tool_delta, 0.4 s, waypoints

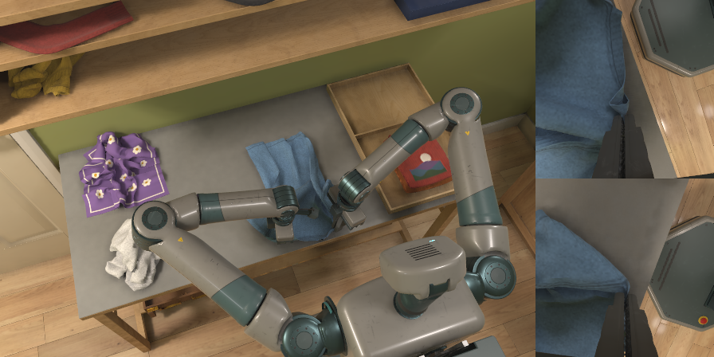R 209 1365 593, -6 100 -2, 47 2 -88, 3. L 34 1365 553, 0 100 0, 10 0 -99, 2. Base. Camera 2191, -1 87 49, 100 1 0

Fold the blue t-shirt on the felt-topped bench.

R499500500500500501510 L501501500500500500511 B500500500
